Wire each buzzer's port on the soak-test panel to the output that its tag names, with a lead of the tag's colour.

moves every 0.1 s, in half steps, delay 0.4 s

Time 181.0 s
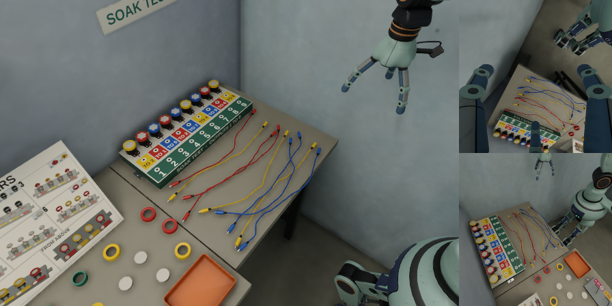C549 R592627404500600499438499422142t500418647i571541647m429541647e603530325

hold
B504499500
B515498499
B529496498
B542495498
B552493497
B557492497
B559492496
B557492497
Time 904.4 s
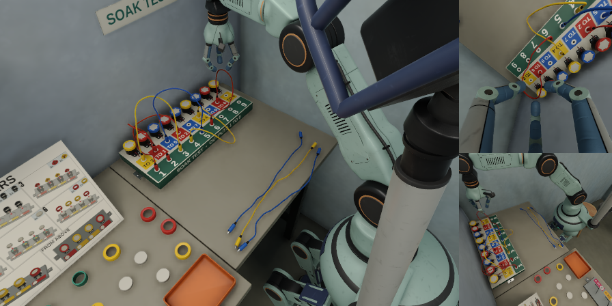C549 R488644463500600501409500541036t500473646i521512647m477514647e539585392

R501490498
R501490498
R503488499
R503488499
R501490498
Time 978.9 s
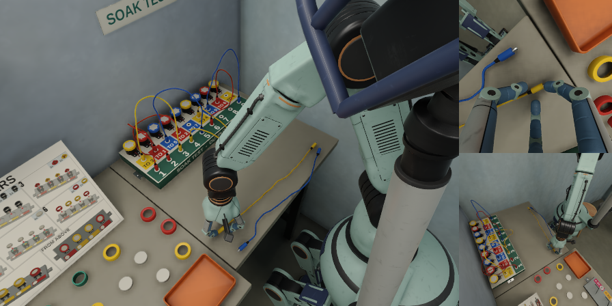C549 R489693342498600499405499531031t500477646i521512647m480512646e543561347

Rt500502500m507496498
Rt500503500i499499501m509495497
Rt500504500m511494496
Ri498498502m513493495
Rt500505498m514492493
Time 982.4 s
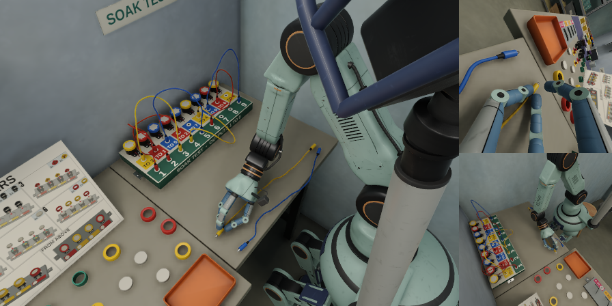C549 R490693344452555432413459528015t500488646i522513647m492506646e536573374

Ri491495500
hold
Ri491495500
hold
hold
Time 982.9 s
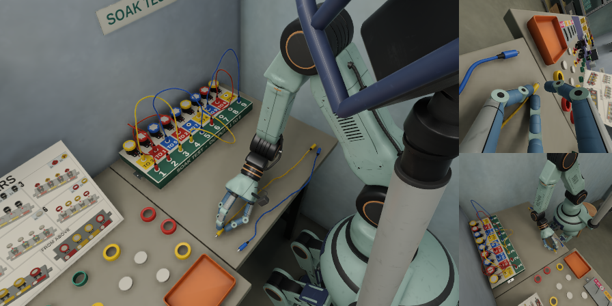C549 R490693344452555432413459528017t500488646i522513647m489506647e536573374

hold
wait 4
Rt500504501i495497500m505497500
R500498500
R500494500t500505500m505497499
R500488500t500505499i495497499m505498499
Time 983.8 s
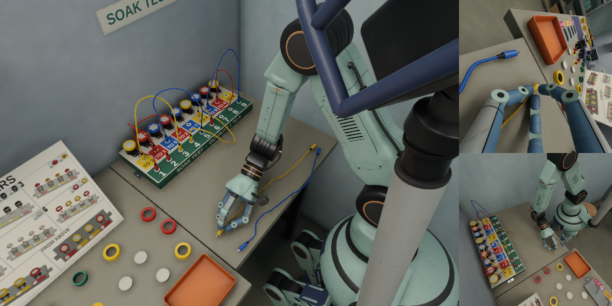C549 R490693344452555432413459528009t500488646i512507647m489506647e536573374

R500482500t500506497i493496496m508496496
R500476500t500514492i483490488m517490488
R500474500t500521487i475485480m526485479
R500472500t500522486i474485479m527484478
R500476500
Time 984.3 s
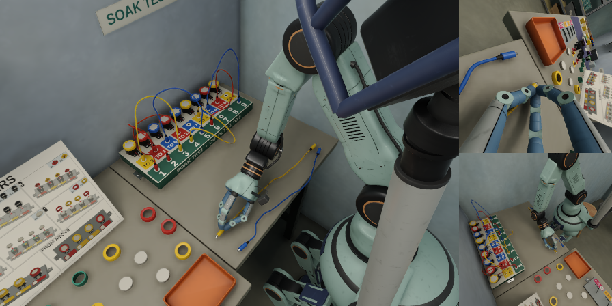C549 R490691344452555432413459528000t500492647i507504647m493504648e537572373

R500480500
R500488500t500518489i478487483m524486482
R500494500t500511493i486491490m516491489
Rt500504497i494496496m508496495
Rt500501498i498498498m504498497
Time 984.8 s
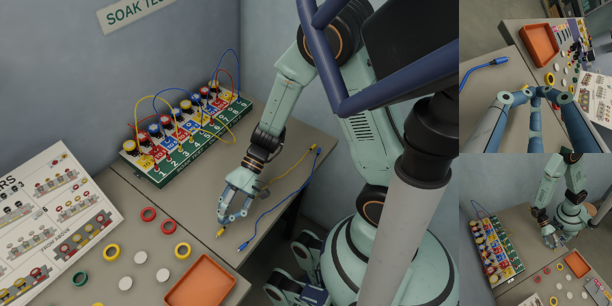C549 R490684344452555432413459528000t500494646i505504646m495503646e542567369

R500500500
Rm504499498
Rt500492500i507504500m493505500
Rt500491498
Rt500491499i507504500
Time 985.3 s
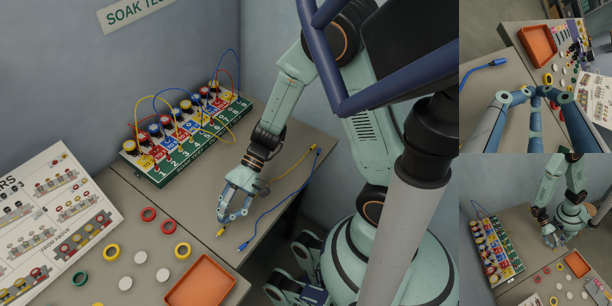C549 R490683344452555432413459528000t500492646i507504646m494504647e544566368

Rt500488501i507504500m493504500
Rt500489502i508505500m493503499
Ri508505501m493503500
Ri505503501m492504501
Rm494503501
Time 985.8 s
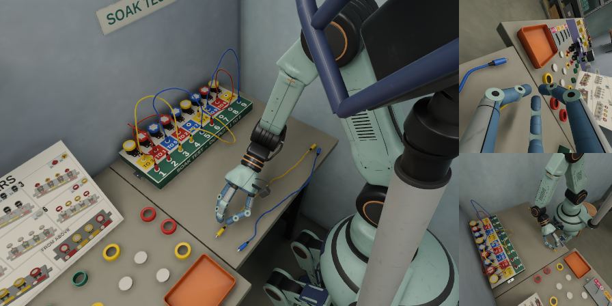C549 R490683344452555432413459528015t500483645i513507646m488508646e544566368

hold
hold
R500498500506502494500
R498498499515504488500
R498498499521506482500
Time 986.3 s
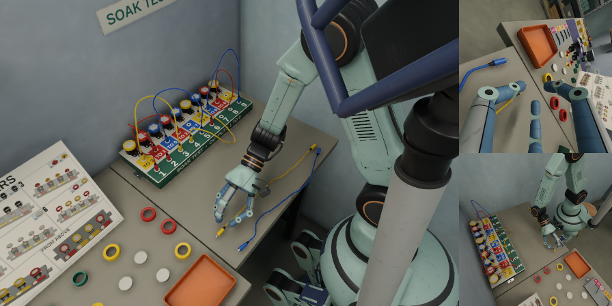C549 R490683344452555432413459528035t500473646i521512647m478513647e544566368

R498498499524506479500
R497496501527506477500
R495498502527508476500
R495498502527508477500
R493498502527506477500
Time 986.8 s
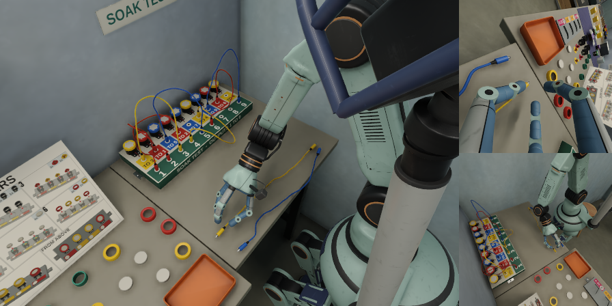C549 R490683344456567440410465527035t500473646i521512647m477513647e547562362

R492498504525506477500
R494498504526508475500
R494498504527508476500
R493500502527508477500
R493500502527508477500
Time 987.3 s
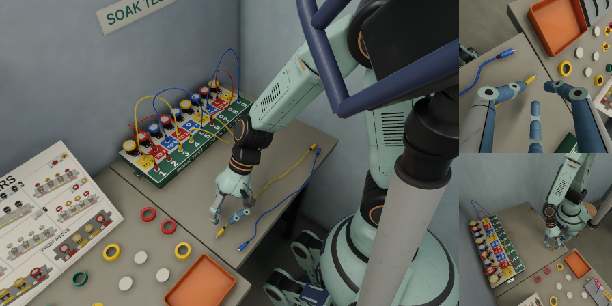C549 R490683345470588462406479525035t500473646i521512647m477513647e555557353

R495500502527508477500
R497500503524508481500
R497500503518506485500
R497500503510502491500
hold
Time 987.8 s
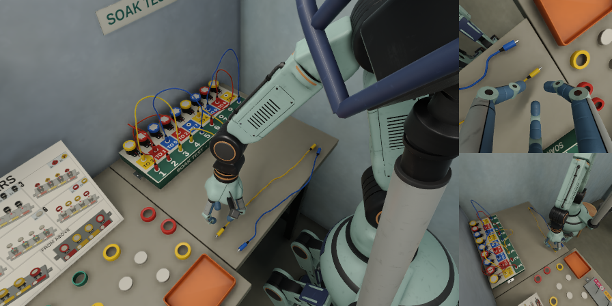C549 R488683347489599487404493528035t500473646i521512647m477513647e554557349

hold
hold
hold
hold
hold
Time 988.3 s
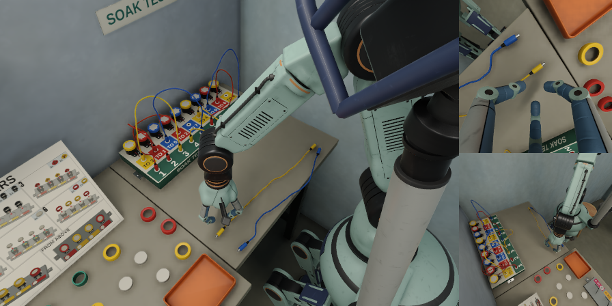C549 R488683347498600498405499530035t500473646i521512647m477513647e550558348

R502506494500498500500
R503512486500492500500
R503520478500488500500
R503528473500486500500
R501530477500488500500
R501530484500490500500
R501522492
R501514498
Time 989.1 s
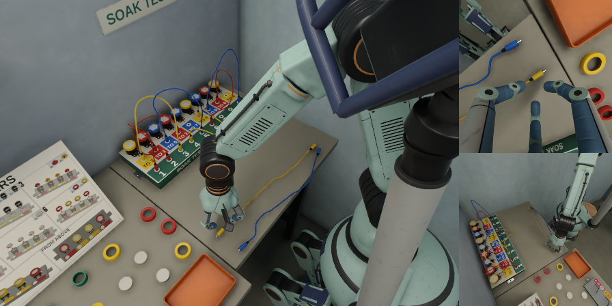C549 R489687344499600498403499524035t500473646i521512647m477513647e548558347

hold
hold
hold
Rt500501500m501500500
hold
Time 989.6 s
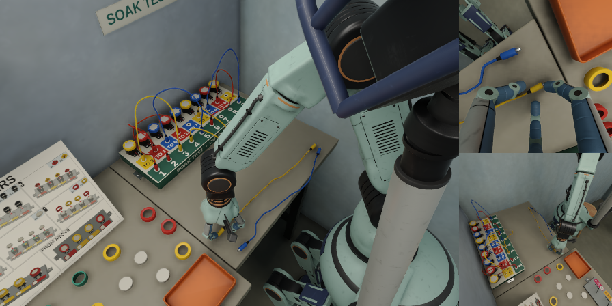C549 R489693341499600498402499518035t500473646i521512647m477513647e543561347

hold
hold
Rt500501500m501499500
hold
hold
Rt500501500
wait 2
R500508500t500513500m508496501
R500516500
R500512500m508495500
Rm507496499
Rt500501500
Rm505497499
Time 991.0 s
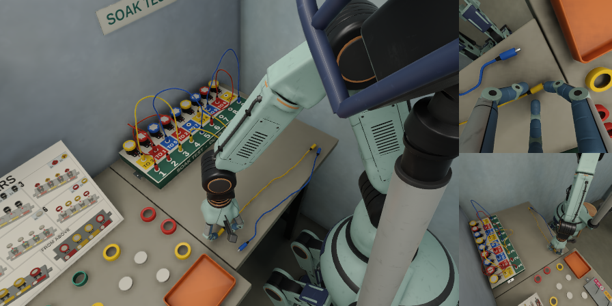C549 R489694341499600498402499518027t500481647i521512647m481511647e542561347

Rt500501500m507495498
Rt500502500m508494497
Rt500503499i499501500m509494495
Rt500504498i498501500m509494494
R500502500499500502500t500505497m508495494
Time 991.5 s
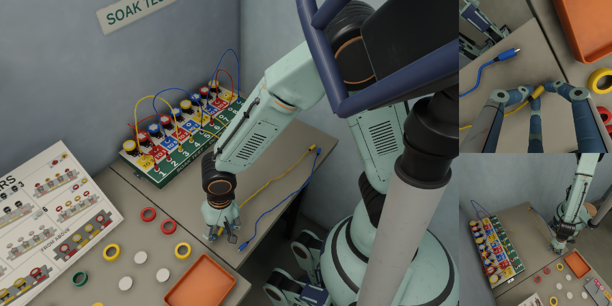C549 R489695341499600498402499518018t500488647i522512647m488507648e541562347

R502500501496500505500
R502498501491500508500
R502498501482498515500
R503498503475498519500
R504498506473500523500
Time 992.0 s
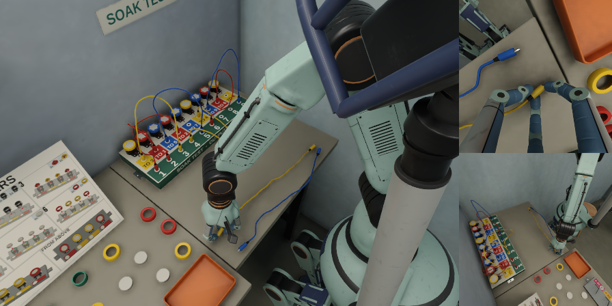C549 R489695341497600497402498518016t500487647i521513647m491506646e542561347

R504498506473500524500t500501500i500499499m499500501
R504498506473500524500i500498499m498499502
R502498505471498524500t500502500m497499502
R503500503470498526500t500503499i499498499m498497501
R501500504469500528500t500504499i499499500m501496499
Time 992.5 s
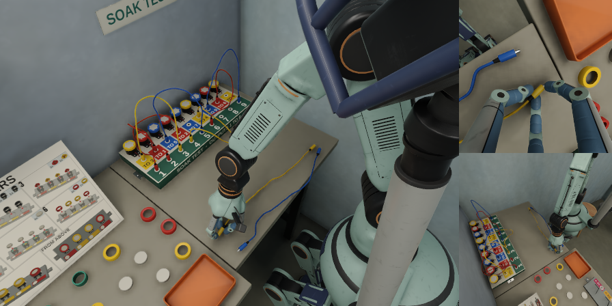C549 R489694341481596478403486520016t500488647i522513647m491506646e546560350

R501500504472500526500t500504498i499500500m503496497
R502500505470498526500
R503502503471498524500
R502502505473500524500
R503502503479500518500
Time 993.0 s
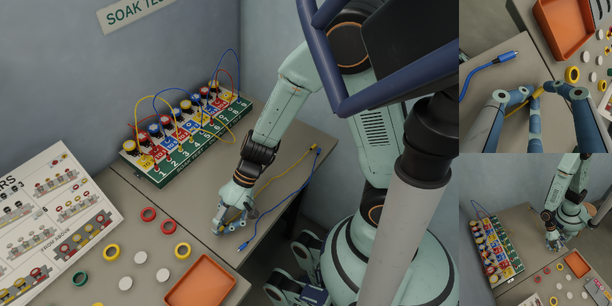C549 R490693342461579453408470526017t500489647i521511646m487506648e545562358

R501500503485500512500
R500500500
hold
hold
Rt500498501i492496501m505500499
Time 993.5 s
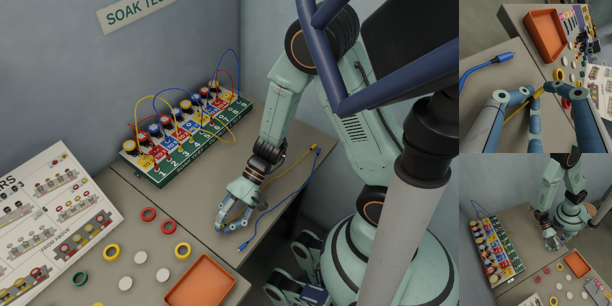C549 R490693342447557437416459534016t500490646i521511646m487506647e538571371

R500500500499500502500t500497501m507499498
Rt500496501i491496500m509499497
R500500500500500500500i490496499m509498497
Rt500500499i489495498m507497497
Rt500503498i488495497m504497498
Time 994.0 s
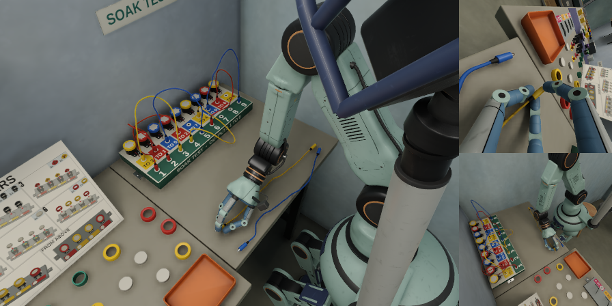C549 R490693342446555436416458535015t500488647i519510647m488507647e537573372

hold
hold
Rt500506500i503502499m496503501
Rt500508499i507505499m494504501
Rt500510498i508504499m494505501
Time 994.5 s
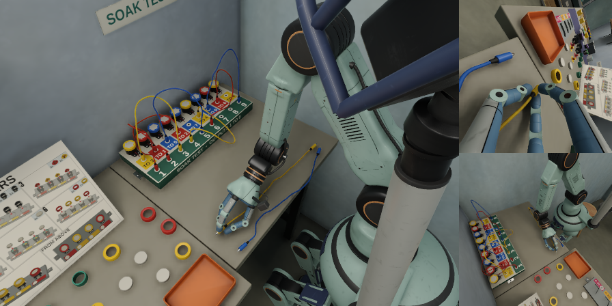C549 R490693342446554436416458535009t500485647i512506649m492505646e536573373

Rt500508497i507502498m496502500
Rt500500499i499498499m501499500
Rt500495501i495497499m503497499
Rt500494502i494497500m504497500
Rt500495501i495498500
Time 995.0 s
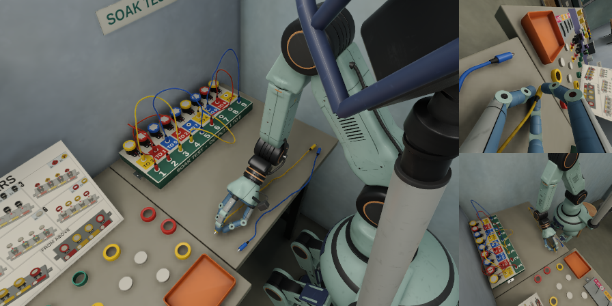C549 R490693342446554436416458535012t500494646i517510648m486508647e536573373

Rt500504501i499500500m501500500
Rt500505500i500501499
R500496500
R500490500t500502499i494497498m506498498
R502486501t500508494i484491492m516492491
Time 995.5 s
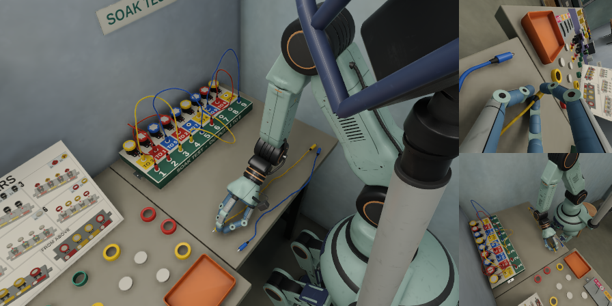C549 R490693342446554436416458535011t500489647i515508647m488506648e536573373

R502480501t500515490i475486485m524487484
R500476500t500518487i473485481m527486480
R498472499t500515490m524489483
R501472498i479488484m523487483
R500478500t500498504i500500503m501499502
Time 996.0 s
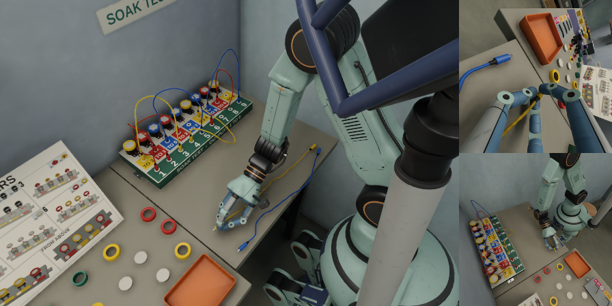C549 R490691342446555436416458535004t500496645i513507646m490504646e538571372

R500484500
R500490500t500500503i499499502m504498501
Rt500504500i494497499m507497498
Ri493497499m508496498
Ri493496499m509496498
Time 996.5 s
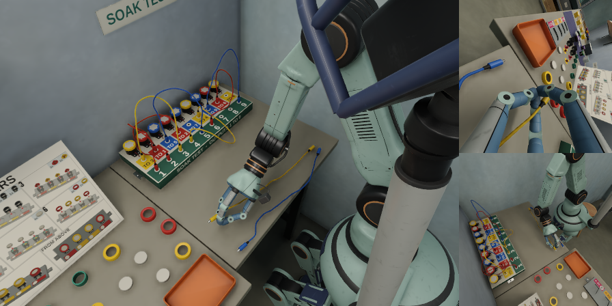C549 R490684342446555436416458535000t500497646i509505646m491504647e543566367

Ri492496498
Rt500506497i492496496m510495495
Rt500515492i481490488m520489487
Rt500522486i472484479m529484477
Rt500525483i469482474m532482473
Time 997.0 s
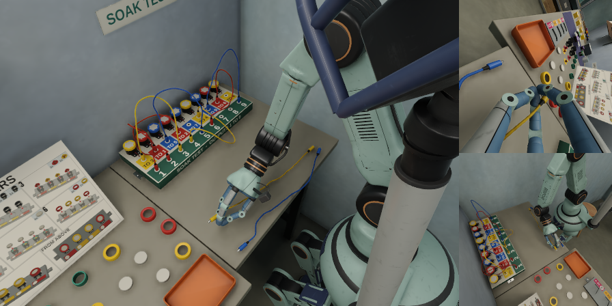C549 R490683342446554436416458535000t500496648i509505649m491504650e544565366

Rt500509493i486491490m515491489
Rt500493499i506502500m494502500
hold
Rt500493499i506503500m494503500
Rt500493499i506503500m494504500
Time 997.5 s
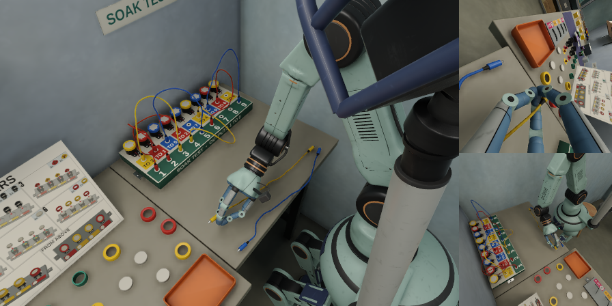C549 R490683342446554436416458535000t500498647i506505649m494505649e544565366

Rt500493499i506503500m494504500
Rt500491499i506503499m494504499
Rt500489501i506503499m494503499
Rt500489501i506503499m494503499
Ri504503499m495503499
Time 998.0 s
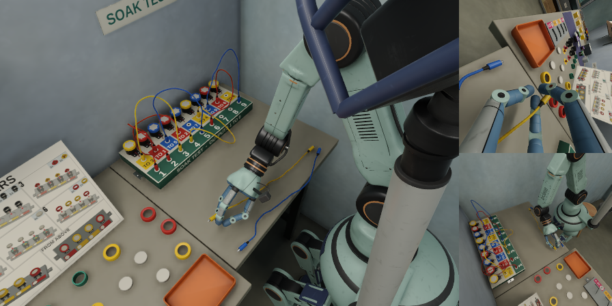C549 R490683342446554436416458535013t500488646i513508648m486508649e544565366

hold
Ri501501500
hold
hold
hold
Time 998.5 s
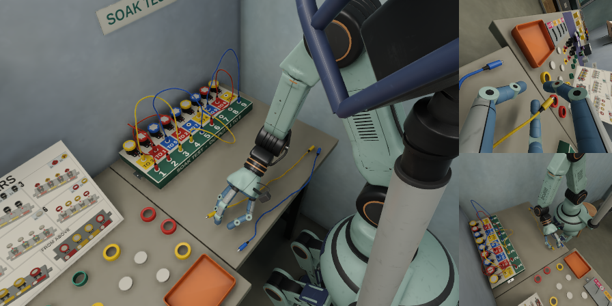C549 R490683342446554436416458535034t500474646i521512647m478512647e544565366

R498498499506500494500
R498498499515500488500
R498498499521500482500
R497498501524500479500
R496498501527500477500
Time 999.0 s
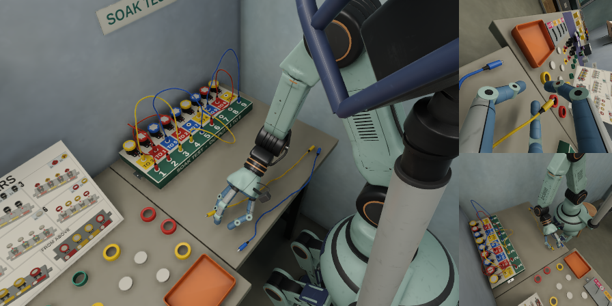C549 R490683342446555436416458535036t500474646i522512647m477513647e544565366

R496498501527500477500
R495498502529500476500
R492498504527502476500
R492498504527502477500
R493500502527500477500
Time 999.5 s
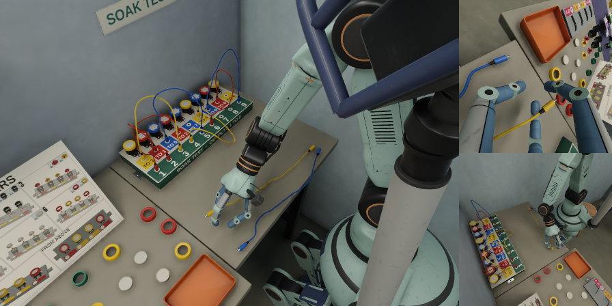C549 R489683343458576450409468527036t500474646i522512647m477513647e552559357

R493500502527500477500
R493500502527502477500
R495500502527502477500
R494500504527500477500
R494502504524500481500
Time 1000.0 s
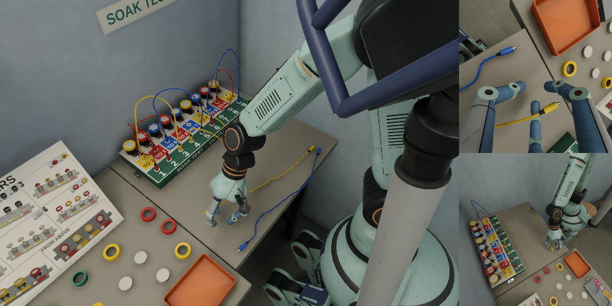C549 R488683344477593472404482520036t500473646i521512647m477513647e556556351

R495502502520502486500
R497500501511502491500
hold
hold
hold
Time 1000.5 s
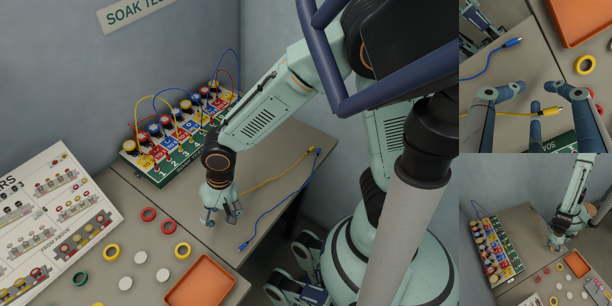C549 R487684345496600495402497517036t500473646i521512647m477513647e551558348

hold
hold
hold
Rt500485501i509505500m492505500
Rt500484501i510506501m490506501
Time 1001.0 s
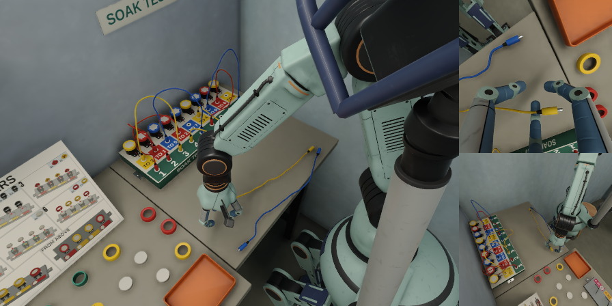C549 R487684346498600498402498518036t500473646i521512647m477513647e549558347

Rt500484501i510506501m490506501
Rt500484500i511506501m490506501
Rt500487499i510506500m490506500
Ri510506500m491505499
Ri509505499m491505499
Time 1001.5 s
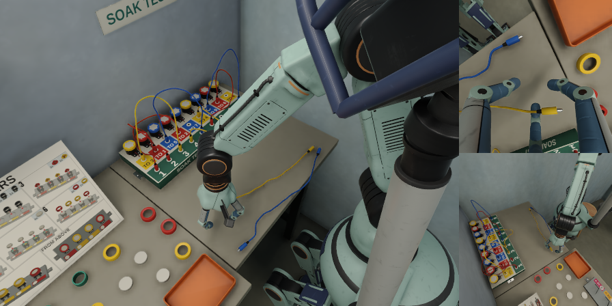C549 R487684346498600498402498518055t500461647i529517647m470517648e549558347

Ri509505499m492504499
Rm494503499
hold
hold
hold
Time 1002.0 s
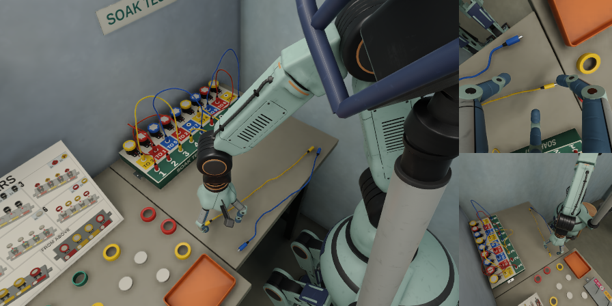C549 R487684346498600498402498518085t500446646i542524647m458525647e549558347

R499490502
R497478503
R494460504
R494442506
R493426508
R493416508
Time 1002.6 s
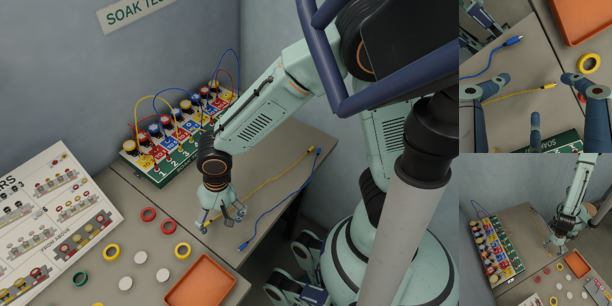C549 R487683346498600498402498518092t500446646i547527647m453527647e550558347

R500412500
R512420489
R536440470
R556470454
R562502447
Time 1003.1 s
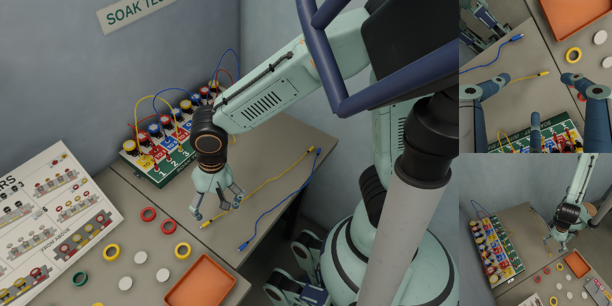C549 R485666348498600498402498518092t500446646i547527647m453527647e559555347

R557528452
R536558470
R513580487
R501592498
R492588506
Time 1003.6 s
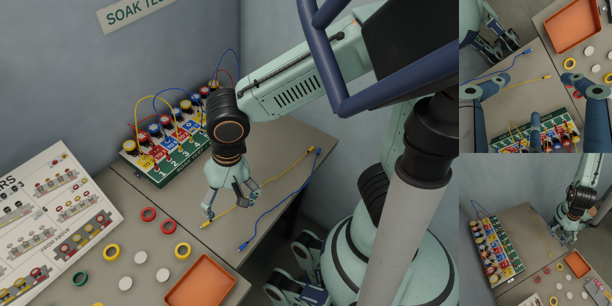C549 R495654339498600499402498518092t500446646i547527647m453527647e575552346

R476576519
R459560534
R450538542
R452518541
R466506531
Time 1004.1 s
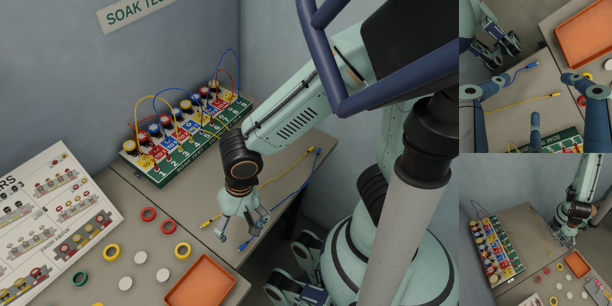C549 R500674335498600498402499518092t500446646i547527647m453527647e565553346

R478502520
R489500509
hold
hold
hold
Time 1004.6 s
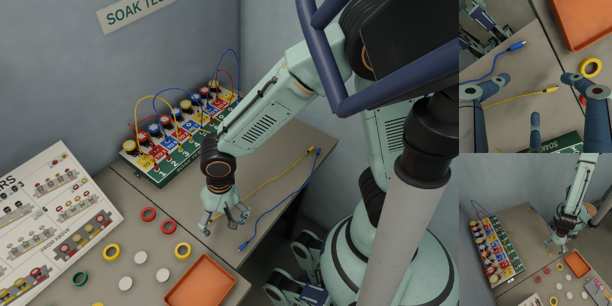C549 R488684345499600498402499518092t500446646i547527647m453527647e550558347

Rt500517500i488493500m511494500
Rt500516501i490494501m510494501
Rt500515501i490494501m510494501
Rt500514500i491495501m509495501
Rt500513499i491495500m510495500
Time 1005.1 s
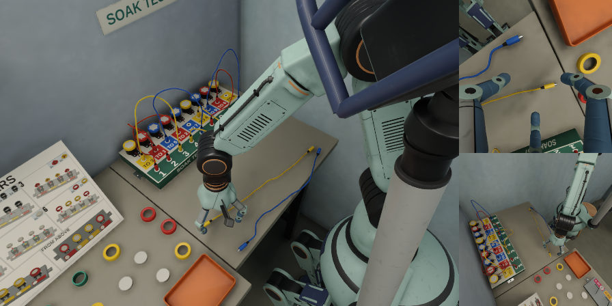C549 R487684346498600498402499518092t500446646i547527647m453527647e549558348

Ri490494499m510495499
Ri490494499m510494499
Rt500501500i491495499
hold
hold
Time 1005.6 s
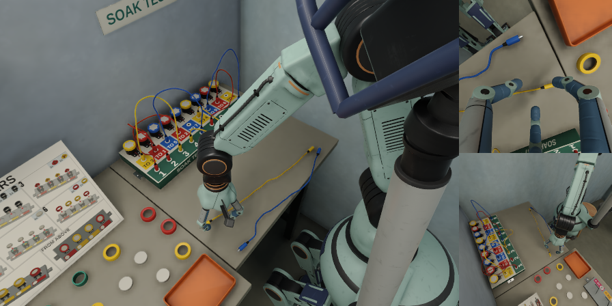C549 R487684346498600498402498518055t500469647i533519648m467519648e549558348

hold
hold
R499492502500508500500
R498484506500516500500
R497472508500526500500
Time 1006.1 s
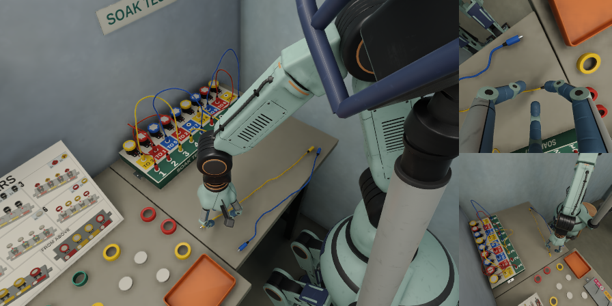C549 R487684346498600498402498518036t500473647i522513647m477513647e549558348

R497466509500534500500
R497462509500538500500
R497462509500538500500
R497470509500532500500
R498480506500522500500
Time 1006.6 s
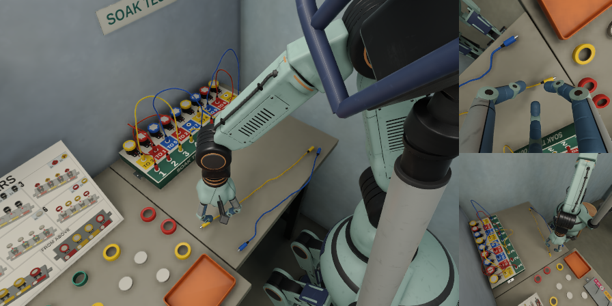C549 R486679347498600499405498532036t500473647i521512647m477513647e551557347

R499490504
R499496502500502500500
R500500500
hold
hold
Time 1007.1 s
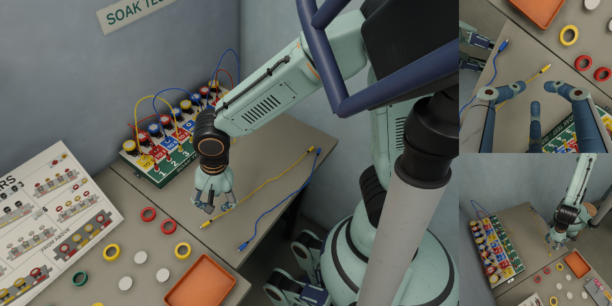C549 R486671349497600499418498557036t500473647i521512647m477513647e557555347

hold
R496506501500496500500
R490516503500490500500
R483528507500484500500
R478536509500480500500
R476542509500482500500
R476540509500486500500
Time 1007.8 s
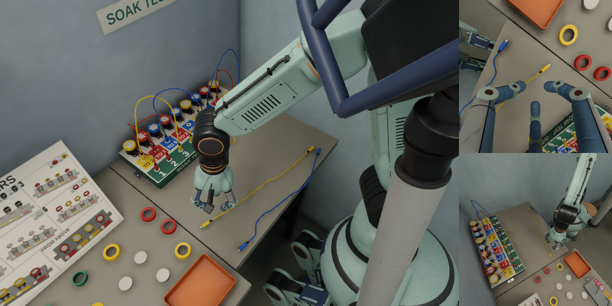C549 R485672349497600499417498556036t500473647i521512647m477513647e556556347

R481530506500492500500
R488520504
hold
hold
hold
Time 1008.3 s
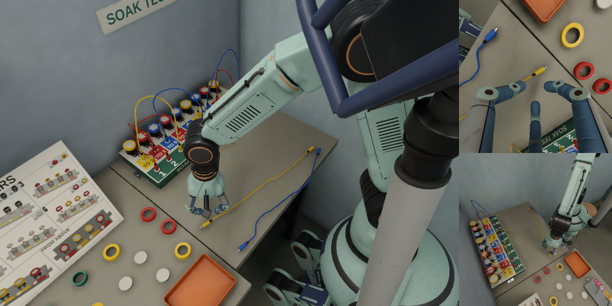C549 R480681351498600499410499543036t500473647i521512647m477513647e546560349

hold
hold
R499510489
R501522479500498500500
R501532477
R503536480500498500500
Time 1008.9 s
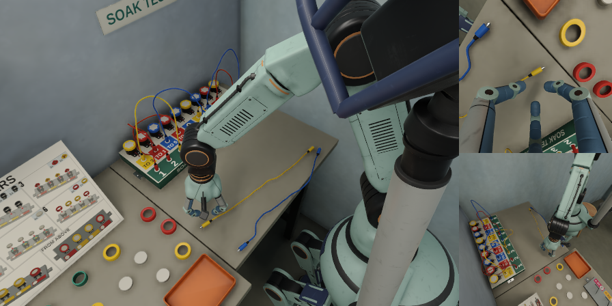C549 R478684352498600499409499542036t500473647i521512647m477513647e543561349

R500530487
R499522496
hold
hold
R500500500
